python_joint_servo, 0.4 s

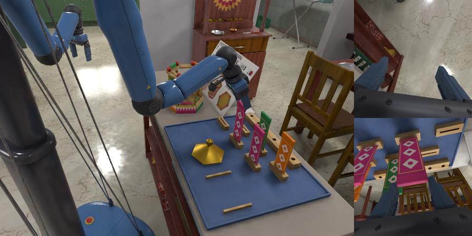R joints 28 6 105 -8 -84 15, 496 -470 1033, 34 -34 -88, 70 72 0, 59. L joints 27 17 96 0 -114 -27, 482 418 1041, 0 0 -100, 0 100 0, 94. Torso joints 842. Base. Camera -376 -631 1535, 72 38 -57, 49 -87 3
right.servo_j([0.486, 0.104, 1.839, -0.138, -1.460, 0.270])
right.gripper.move(0.059)
left.servo_j([0.466, 0.305, 1.679, 0.000, -1.984, -0.466])
left.gripper.move(0.094)
torso.move(0.842)
base.move(0.000, 0.000, 0.000)

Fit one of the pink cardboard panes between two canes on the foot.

right.servo_j([0.399, 0.185, 1.961, -0.113, -1.656, 0.192])
right.gripper.move(0.054)
left.servo_j([0.466, 0.306, 1.676, 0.000, -1.983, -0.466])
